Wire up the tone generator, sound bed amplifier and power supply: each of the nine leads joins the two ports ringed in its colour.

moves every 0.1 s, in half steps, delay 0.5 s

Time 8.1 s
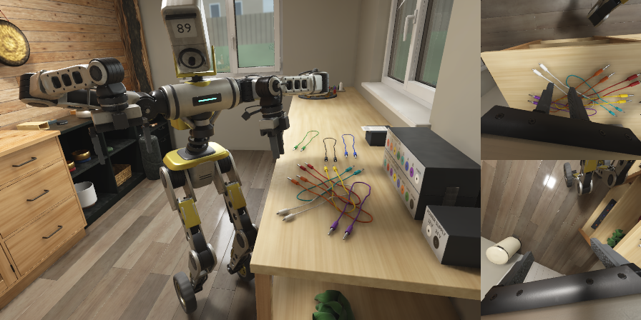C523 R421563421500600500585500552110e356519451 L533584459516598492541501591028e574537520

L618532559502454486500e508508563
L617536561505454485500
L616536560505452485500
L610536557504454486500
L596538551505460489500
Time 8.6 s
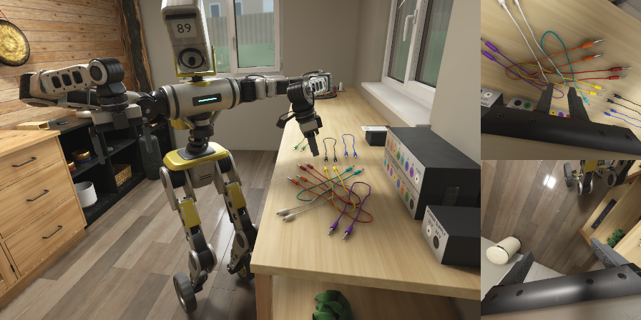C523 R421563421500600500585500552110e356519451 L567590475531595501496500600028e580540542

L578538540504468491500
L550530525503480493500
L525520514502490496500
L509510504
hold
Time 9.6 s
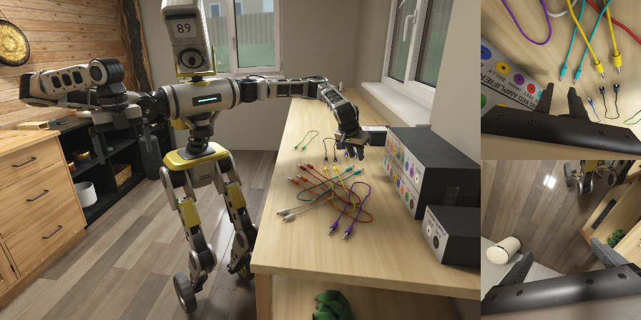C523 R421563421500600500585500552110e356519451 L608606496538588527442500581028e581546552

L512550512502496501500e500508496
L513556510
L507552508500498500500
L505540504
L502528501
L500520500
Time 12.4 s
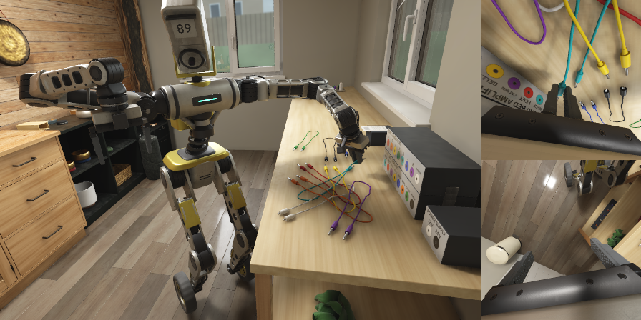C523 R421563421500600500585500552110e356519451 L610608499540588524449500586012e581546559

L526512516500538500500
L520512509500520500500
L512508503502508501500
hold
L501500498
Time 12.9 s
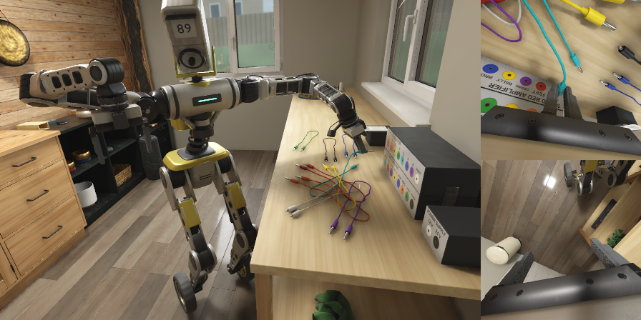C523 R421563421500600500585500552110e356519451 L618604507546589499503500600012e577545577

hold
hold
L507518499500502496500
L514538498497504492500
L517548497497504492500
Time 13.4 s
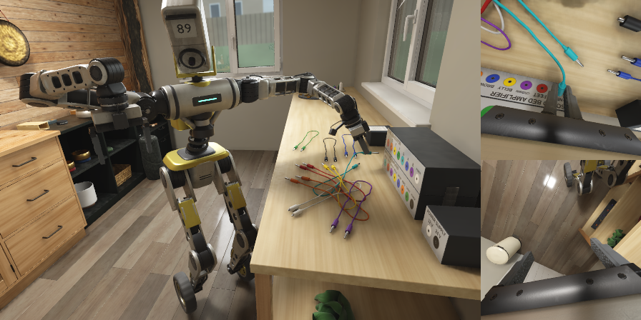C523 R421563421500600500585500552110e356519451 L622607509544589490522500598012e575545582

L514542498497502492500
L515526496
L520510496
L521502497
L520500496e507494490
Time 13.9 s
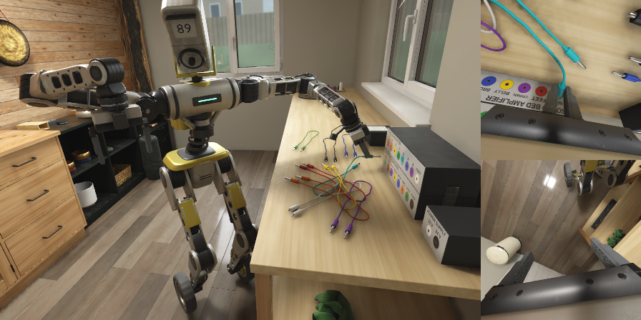C523 R421563421500600500585500552110e356519451 L624612508548587489523500597012e575546581

hold
hold
L501498498
hold
L503498497
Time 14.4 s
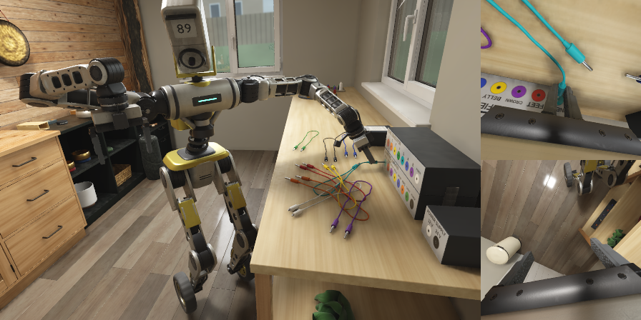C523 R421563421500600500585500552110e356519451 L629617507550586488524500597012e576546577

L520498494
L535498492501502498500
L537500491
L535500492
L525500494
hold
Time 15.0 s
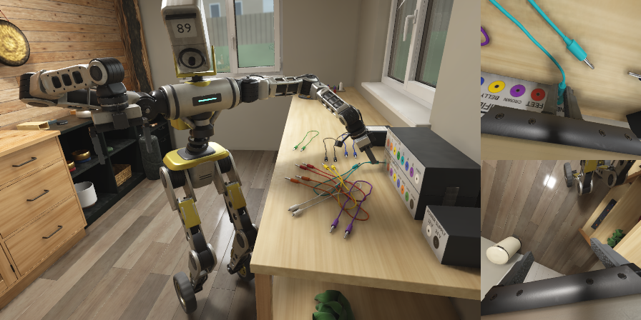C523 R421563421500600500585500552110e356519451 L632617507550586488524500597012e577546576

hold
L505500498
L497500501498502499500
L496500500
hold
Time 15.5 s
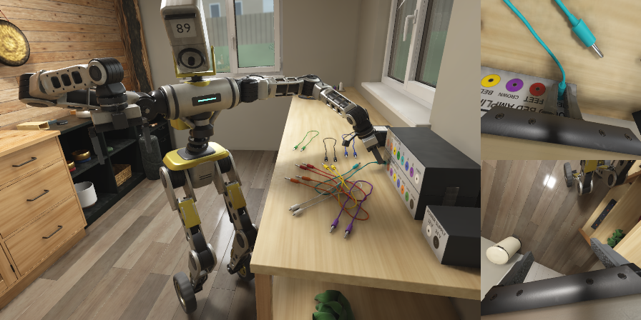C523 R420563421500600500585500552110e356519451 L636617506548587489524499597012e578546573

hold
L496500500500500500515
hold
hold
hold
L497496501
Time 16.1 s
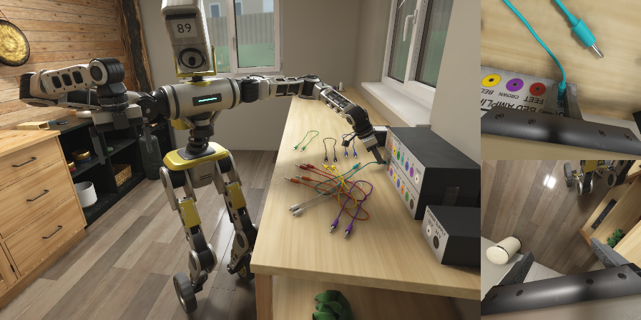C523 R421563421500600500585500552110e356519451 L636617506549586488524500597012e578546574

L493486501
L485474504501502503500
L475462511501506507500
L471456520504514515500
L470458532509526524500
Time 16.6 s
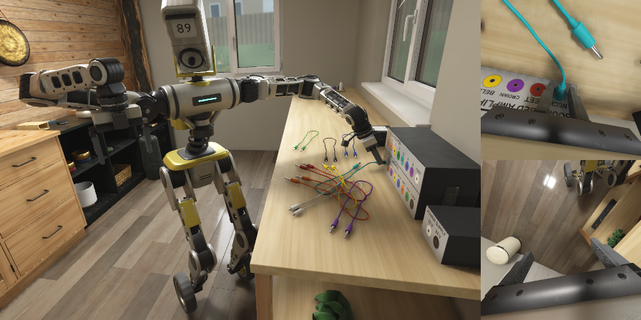C523 R421563421500600500585500552110e356519451 L636617506549586488524500597027e578546574

L471466544515540534500
L475476554522550543500
L478482562526560543500
L480486568527566532500
L484488574519572520500
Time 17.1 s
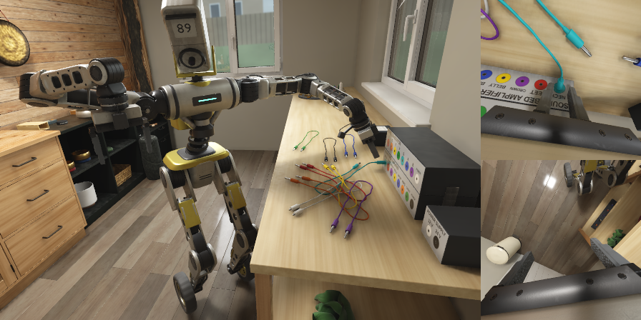C523 R421563421500600500585500552110e356519451 L630608509541590487532500595027e575544581

L486490577511576509500
L487498576498576499500
L491502568484574492500
Re500500500 L489506561468570492500e449512573
L488510554457566498500e449520562
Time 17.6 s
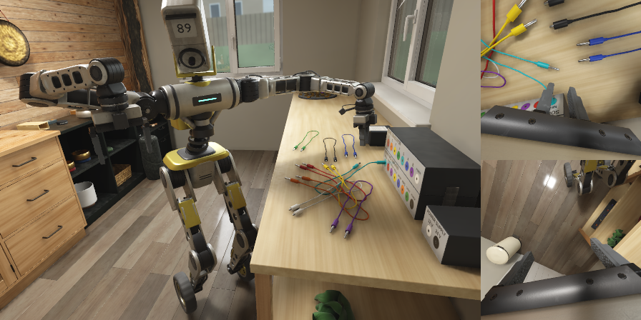C523 R421563421500600500585500552110e356519451 L623602525504600496576500565027e574544583

L488514545453558501500
L490518537459548503500
L490518526470534504500
L495516515483520503500
L497510507493510501500
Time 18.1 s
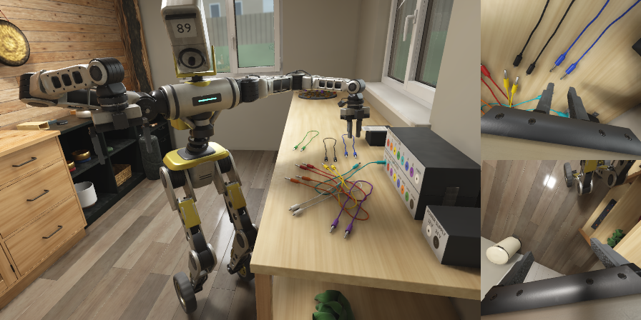C523 R421563421500600500585500552110e356519451 L620602544500598481600501503027e562546601

L499504502
hold
hold
hold
L498516495499502502500
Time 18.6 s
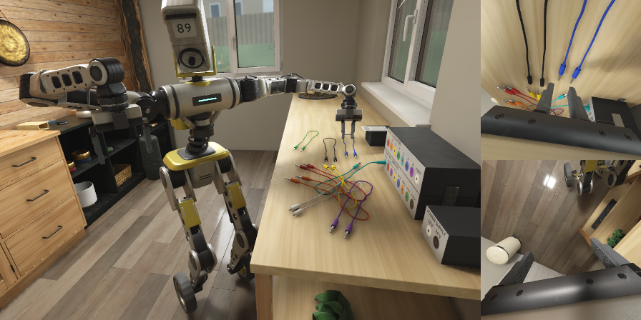C523 R421563421500600500585500552110e356519451 L618606552487589456596500471027e559548604

L496536489
L496550485
L494556484
L496552489
L498540495
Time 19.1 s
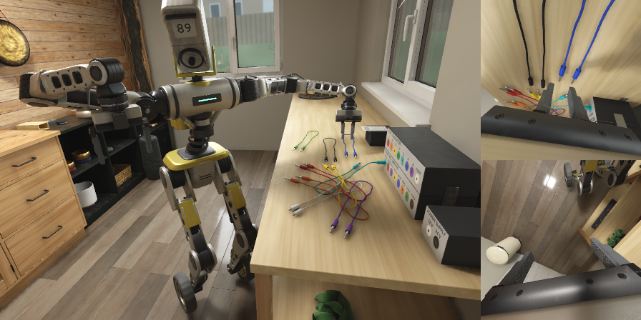C523 R421563421500600500585500552110e356519451 L618607552486589456595500469027e559548604

L498528499
L500520500
hold
L500502500
hold
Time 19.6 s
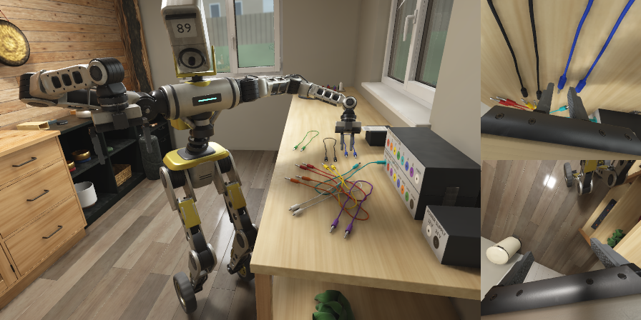C523 R421563421500600500585500552110e356519451 L617621548485588455595500468027e563548601

hold
L500500500500500500472
hold
hold
hold
L500498500
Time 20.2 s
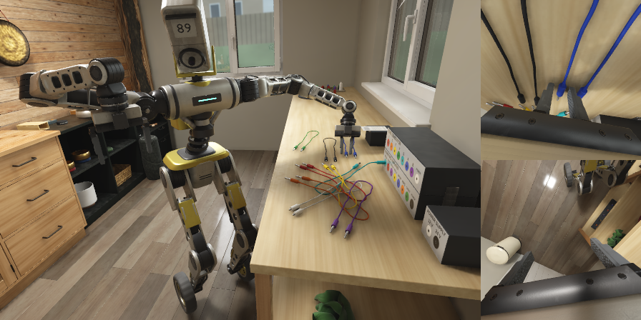C523 R421563421500600500585500552110e356519451 L617623549485588456595500468027e563548600

L500488500
L501476503
L500456504
L499440502502496501500
L488438492512488499500
L475442478521478497500e479500521
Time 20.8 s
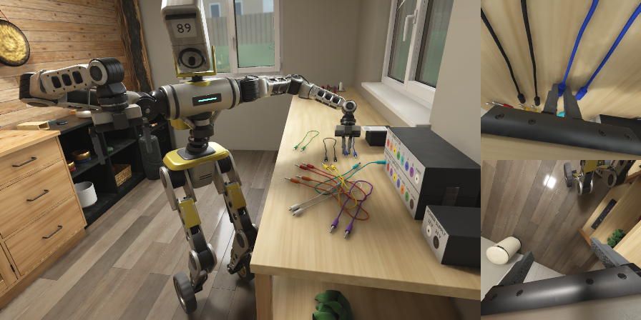C523 R421563421500600500585500552110e356519451 L617622549485588455595500468012e563548600

L459456459531464495500
L447470443539454496500
L440480429542446500500
L439484417540440503500
L447490405532434508500
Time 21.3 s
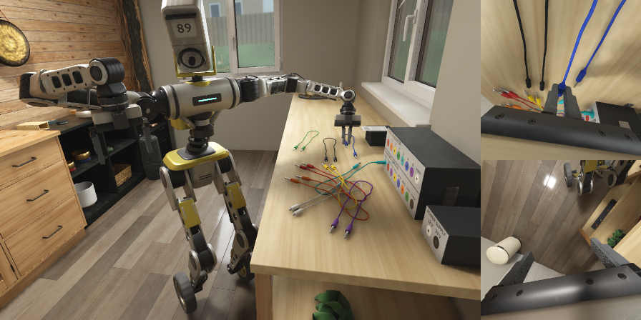C523 R421563421500600500585500552110e356519451 L614608547490592462597501477012e558547605

L460494391520430509500
L476496379507428503500
L491500371495430497500
L510504368485432489500
L527508369481436480500e527498407
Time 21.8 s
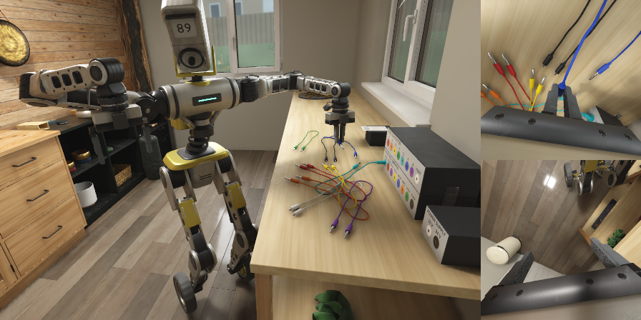C523 R421563421500600500585500552110e356519451 L599602527501600495596500528012e568544595

L542512372477440469500e520498408
L551512376477444463500e512500402
L554514393482452463500
L551514413486462469500
L540512446492476479500
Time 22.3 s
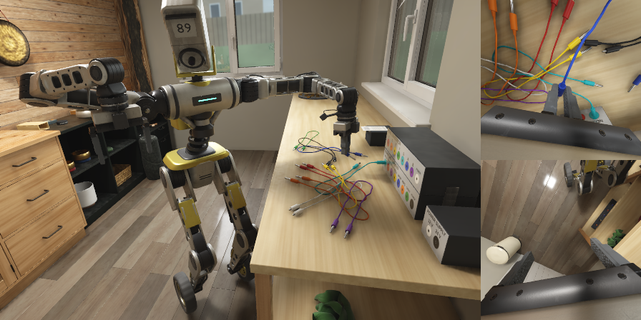C523 R421563421500600500585500552110e356519451 L599603492510599493560500580012e580544567

L528510473496488489500
L517506492498494495500
L507502499
hold
hold
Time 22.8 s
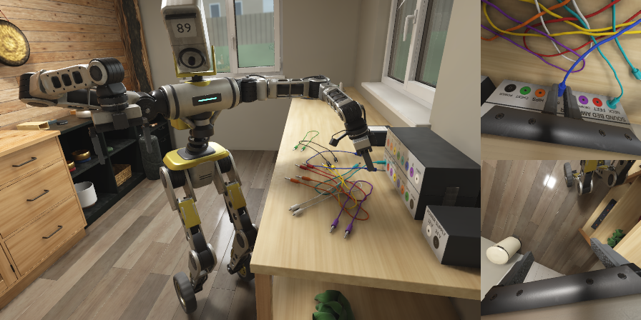C523 R421563421500600500585500552110e356519451 L610606466541591489525500597012e581546543

L507520499
L514538498499498497500
L516546499500498496500
L516542499500498496500
L519526498
L520510496498500499500
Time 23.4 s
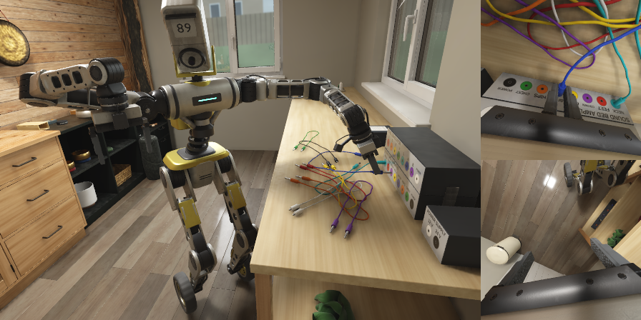C523 R421563421500600500585500552110e356519451 L613608465543590489523501597012e580547541

L520500496
L518500495e499494493
L512500497
hold
hold
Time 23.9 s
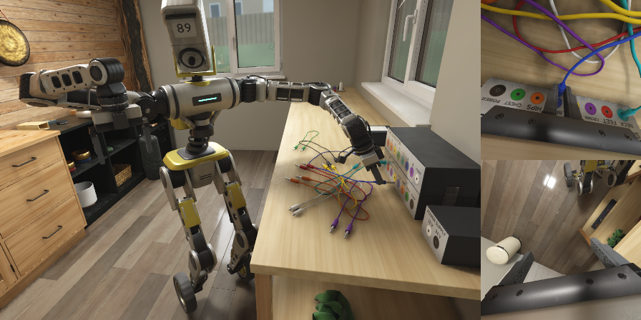C523 R421563421500600500585500552110e356519451 L617617464545589490521500598012e580551538

hold
L517500497
L536498493
L541498492
L538500493
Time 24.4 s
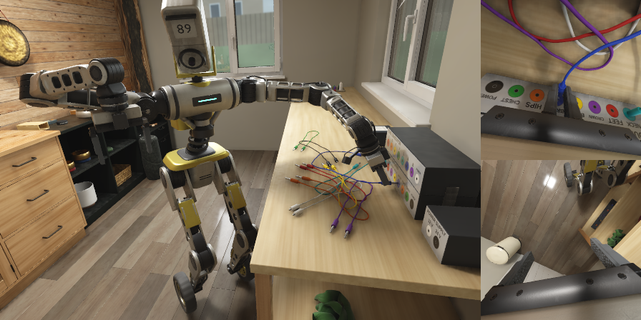C523 R421563421500600500585500552110e356519451 L620617463545588489521501598012e579550537

L536500493
hold
hold
L507500499499500497500
L499500502500500500500
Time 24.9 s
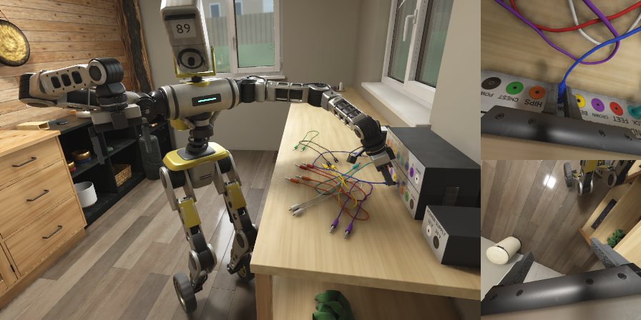C523 R420563422500600500585500552110e356519451 L624617462543590491521500598012e579551534

L497500501
L497500501
hold
hold
L497500501499500502516
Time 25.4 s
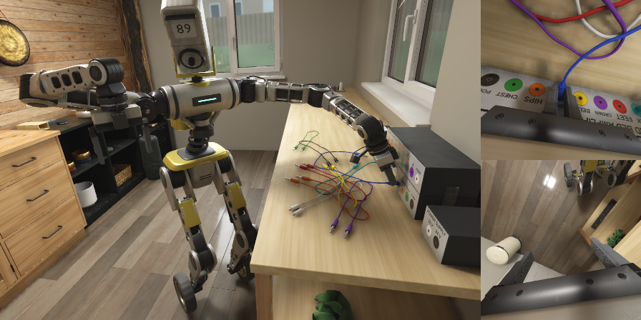C523 R421563421500600500585500552110e356519451 L626617462543590490521500598012e579551533

hold
L497500501500500500500
hold
L497494501
L492484503
L480470500500504500500
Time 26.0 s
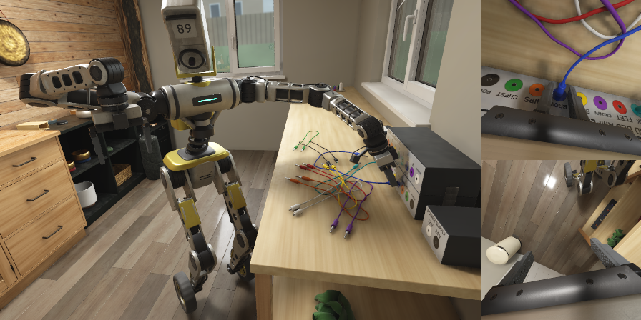C523 R421563421500600500585500552110e356519451 L626617462543590490522501598028e579551534

L467456496500510500500
L452450485500526500500
L436454466500546500500e504476520
L425464448500564500500e502480510
L418476434501578498500e500488496
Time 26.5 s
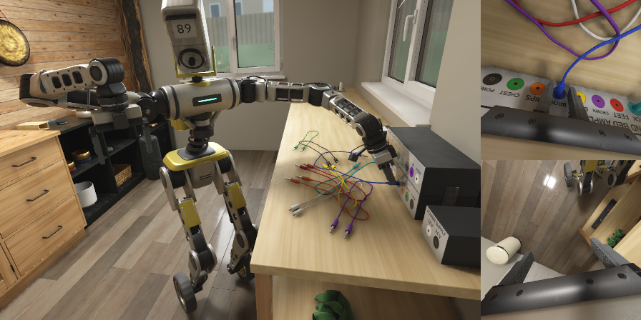C523 R421563421500600500585500552110e356519451 L623614462543590490523500597028e579549536

L414486428501586498500
L411490426498590499500
L409496430497590501500
L410502432498588499500
L410510432498588499500
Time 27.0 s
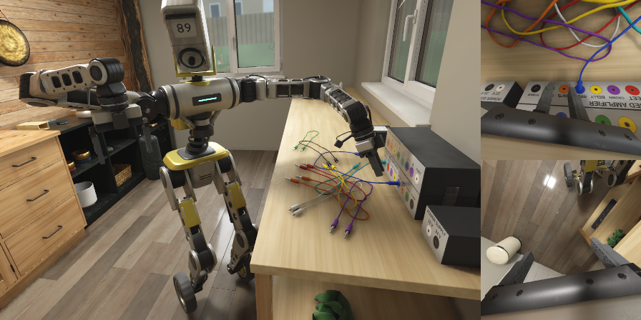C523 R421563421500600500585500552110e356519451 L608603454536589474559500581028e580545539

L409516434500590500500
L418520440498584499500e473518430
L429526449498572499500
L446526464498554499500
L467522480498532499500
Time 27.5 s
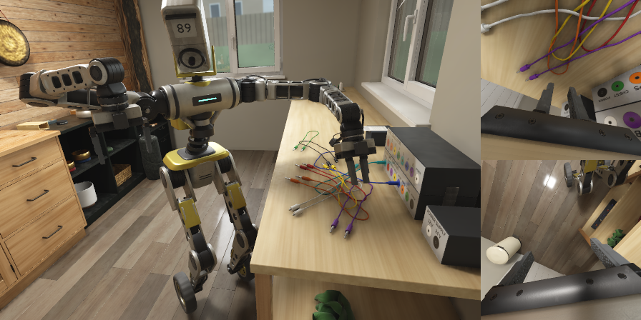C523 R421563421500600500585500552110e356519451 L581603432501589454600500503028e578548530

L486514491498514499500
hold
L500502500500502500500
hold
hold
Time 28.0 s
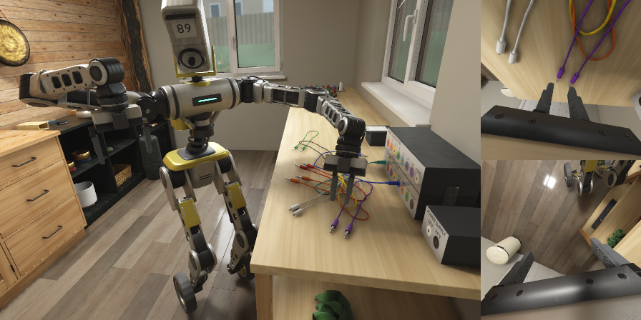C523 R421563421500600500585500552110e356519451 L564609421476589460586500449028e571552515

L498514495
L495528491
L494540489500502500500
L494546489500504500500
L495542491
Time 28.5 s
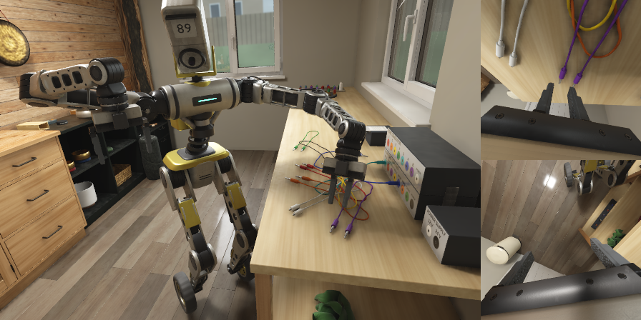C523 R421563421500600500585500552110e356519451 L563610420474588461584500445028e570554513

L499532497
L501522498
L500516500
hold
hold
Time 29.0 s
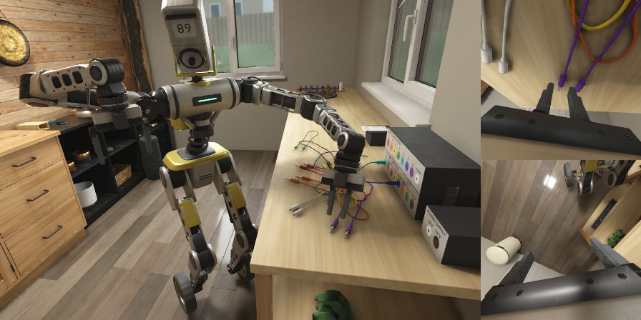C523 R421563421500600500585500552110e356519451 L562620418473588462582500443028e566559509

L500500500
hold
L500500500500500500472
hold
hold
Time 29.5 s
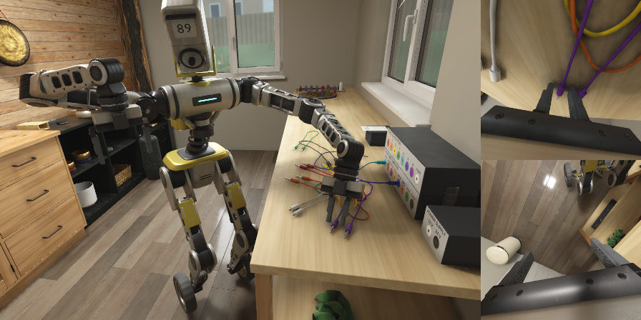C523 R421563421500600500585500552110e356519451 L562623418473588461583500444028e565561509

hold
L500498500
L502488501
L503474503
L504456511500496500500
L507444523500490500500e531464534
L512442550500478500500
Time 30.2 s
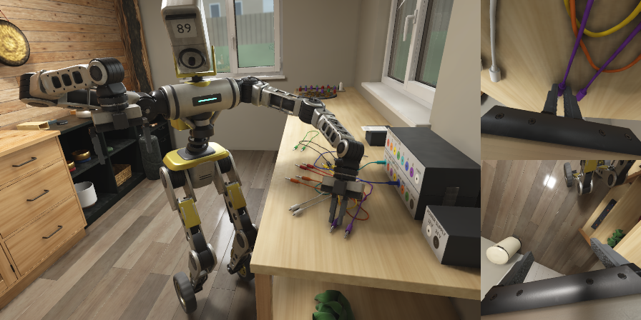C523 R421563421500600500585500552110e356519451 L562623418473588461583500444012e565561509

L516448576502462501500
L518462601501448503500
L519472617499438502500
L529480623499432502500
L539482621501426503500
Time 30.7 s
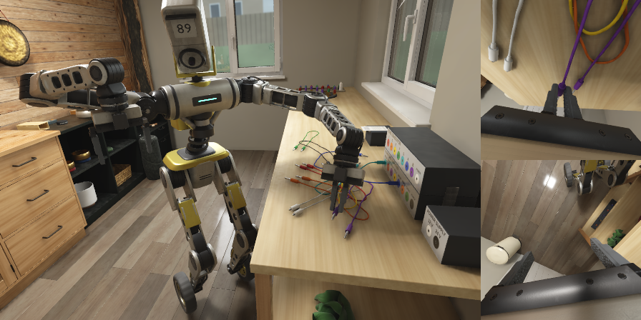C523 R421563421500600500585500552110e356519451 L564611423478588459587499451012e572554518

L555488615502420501500
L571492610502416501500
L586496599502414501500e492490569
L597502586500412500500e492490545
L610508573500412500500
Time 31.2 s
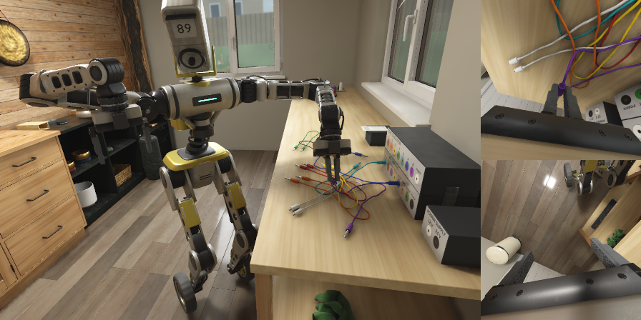C523 R421563421500600500585500552110e356519451 L572603454504588452600500508012e581547551

L617514561500416500500
L610516544500428500500
L591518531501444498500
L562514518501464498500
L536510508501484498500
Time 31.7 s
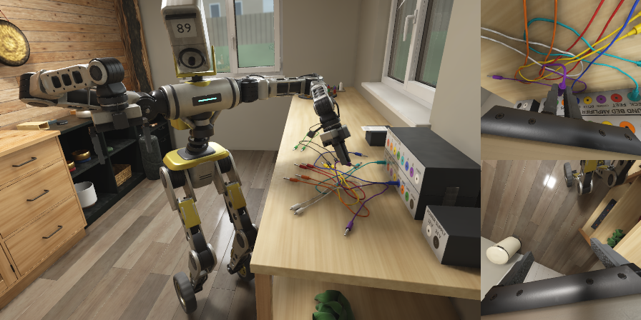C523 R421563421500600500585500552110e356519451 L596603479537588470563501578012e579545568

L515504500500496500500
L504502500
L500500500500500500500
hold
L500502500
